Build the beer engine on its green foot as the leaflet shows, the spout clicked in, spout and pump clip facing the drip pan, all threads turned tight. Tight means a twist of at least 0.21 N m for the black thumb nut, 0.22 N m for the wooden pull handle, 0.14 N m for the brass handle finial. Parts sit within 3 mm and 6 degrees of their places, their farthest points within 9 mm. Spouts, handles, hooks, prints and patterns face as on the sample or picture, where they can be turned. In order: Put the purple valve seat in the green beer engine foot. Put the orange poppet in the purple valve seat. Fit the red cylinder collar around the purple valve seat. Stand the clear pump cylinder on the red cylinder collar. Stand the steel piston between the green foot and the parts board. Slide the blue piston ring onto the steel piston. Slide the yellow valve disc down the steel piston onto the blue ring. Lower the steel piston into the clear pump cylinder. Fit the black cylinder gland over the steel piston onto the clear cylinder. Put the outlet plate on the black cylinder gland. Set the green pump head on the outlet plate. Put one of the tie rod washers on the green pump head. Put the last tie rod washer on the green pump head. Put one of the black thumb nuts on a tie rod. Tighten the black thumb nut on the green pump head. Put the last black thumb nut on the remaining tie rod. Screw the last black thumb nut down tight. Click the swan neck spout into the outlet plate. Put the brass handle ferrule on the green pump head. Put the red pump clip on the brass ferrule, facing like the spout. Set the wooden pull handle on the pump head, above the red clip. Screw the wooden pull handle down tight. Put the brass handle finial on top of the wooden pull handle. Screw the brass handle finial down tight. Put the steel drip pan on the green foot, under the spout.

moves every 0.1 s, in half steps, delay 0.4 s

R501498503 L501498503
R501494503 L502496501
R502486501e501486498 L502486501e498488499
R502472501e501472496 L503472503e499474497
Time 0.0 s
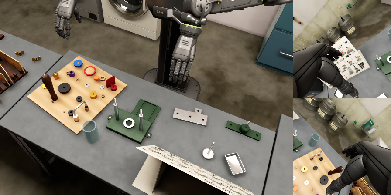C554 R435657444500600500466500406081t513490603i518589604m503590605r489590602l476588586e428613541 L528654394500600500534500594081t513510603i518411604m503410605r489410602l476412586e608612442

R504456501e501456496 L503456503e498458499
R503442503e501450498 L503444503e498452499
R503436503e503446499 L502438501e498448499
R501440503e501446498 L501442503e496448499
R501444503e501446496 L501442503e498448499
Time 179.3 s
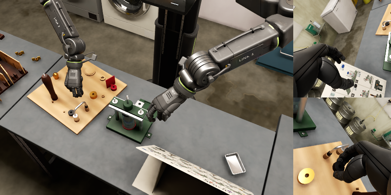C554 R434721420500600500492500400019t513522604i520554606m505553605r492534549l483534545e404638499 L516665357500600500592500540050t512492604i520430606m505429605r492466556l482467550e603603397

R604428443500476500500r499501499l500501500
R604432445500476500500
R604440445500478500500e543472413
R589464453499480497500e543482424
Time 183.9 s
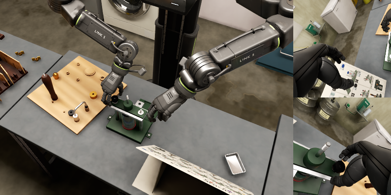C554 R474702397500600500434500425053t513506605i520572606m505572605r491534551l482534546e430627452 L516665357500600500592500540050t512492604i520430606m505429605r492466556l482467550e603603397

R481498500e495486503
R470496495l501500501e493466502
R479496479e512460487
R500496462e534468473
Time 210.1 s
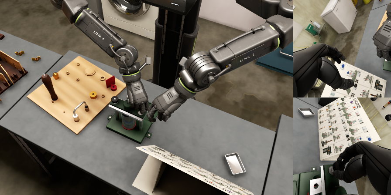C554 R500697385500600500540500408019t513523604i520555605m505554605r492535548l482534543e436620447 L516665357500600500592500540050t512492604i520430606m505429605r492466556l482467550e603603397

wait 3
R497502503
R497504503
R497506503
R499508504
R499508504
R499508502
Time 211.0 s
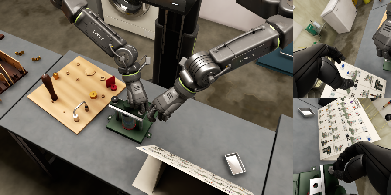C554 R500697385500600500540500408019t513523604i520555605m505554605r492535548l482534543e436620447 L516665357500600500592500540050t512492604i520430606m505429605r492466556l482467550e603603397

R499510502
R499514502e505506497
R499516504e505508497
R499516504e505510497
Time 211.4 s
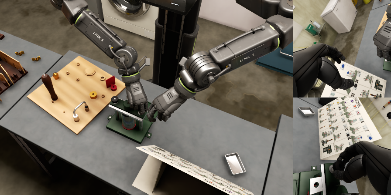C554 R499699385500600500540500408019t513523604i520555605m505554605r492535548l482534543e436621447 L516665357500600500592500540050t512492604i520430606m505429605r492466556l482467550e603603397

Re503508499
hold
R499502504
hold
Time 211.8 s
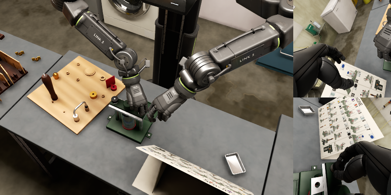C554 R499701384500600500540500408019t513523604i520555605m505554605r492535548l482534543e436623447 L516665357500600500592500540050t512492604i520430606m505429605r492466556l482467550e603603397

hold
R499502504500540500500
R499502504500578500500e522538490
R498502506500606500500
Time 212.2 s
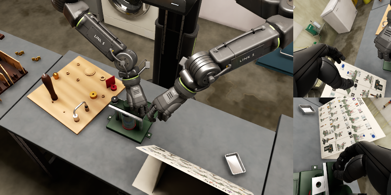C554 R499702385500600500540500408019t513523604i520555605m505554605r492535548l482534543e436624447 L516665357500600500592500540050t512492604i520430606m505429605r492466556l482467550e603603397

R499500504500616500500
R498502506500618500500e571530468
R498502506499612502500t501513497i499493498m500493497r500501499l500501500e581510465
R500500506499580502500t500504499i499498499m500498499r500500499l500501500
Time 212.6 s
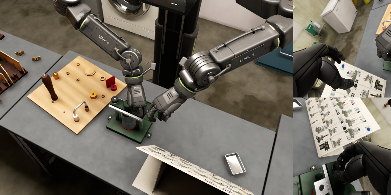C554 R499702385500600500515500401019t513523604i520555605m505554605r492535548l482534543e437626447 L516665357500600500592500540050t512492604i520430606m505429605r492466556l482467550e603603397

Rt500499500i500501500m500501500r500499500l500499500
Ri500502500m500501500r500500501l500499500
Rt501498500i500502500m500501500
R499500504t500498500i500502500m500502500
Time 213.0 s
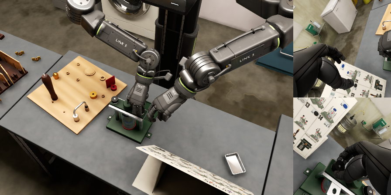C554 R499702385500600500446500416020t512522604i521555605m506554605r492536547l482535543e450631441 L516665357500600500592500540050t512492604i520430606m505429605r492466556l482467550e603603397

Rt500495500i500505500m500507500r500499501l501500501
Rt500490500i500511500m500512500r500498503l500500501
Rt500485500i500515500m500515500r500499502l501499504
Rt500487500i499512500m500513500r500500502l500499503
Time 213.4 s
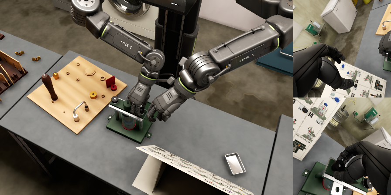C554 R499702385500600500441500419025t512521604i521558605m506557605r492536548l481534543e452632441 L516665357500600500592500540050t512492604i520430606m505429605r492466556l482467550e603603397

Rr500500502
Rl500500501
Rr500500502l500500501
Rl500500501
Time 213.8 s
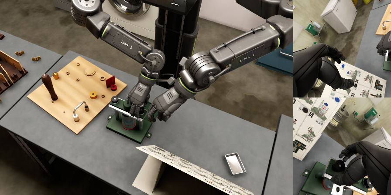C554 R500702385500600500441500419053t512507604i520573605m506572605r492534551l482533546e452632441 L516665357500600500592500540050t512492604i520430606m505429605r492466556l482467550e603603397

R496498501r500500502l500500501
R480496498r500500503l501500503e494486500
R468496490e489482501
R480496477
R503496463e523512493
R515496454e532530493
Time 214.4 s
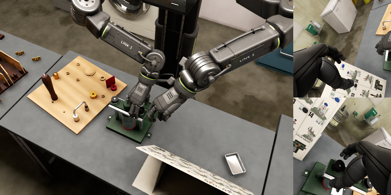C554 R499702385500600500441500419060t512503604i520575605m506576605r492534554l482533548e451631441 L516665357500600500592500540050t512492604i520430606m505429605r492466556l482467550e603603397

R506498454e526538498
R485498462t503503501e507534504
R464500474t502506501
R454500494t500507501e474498509
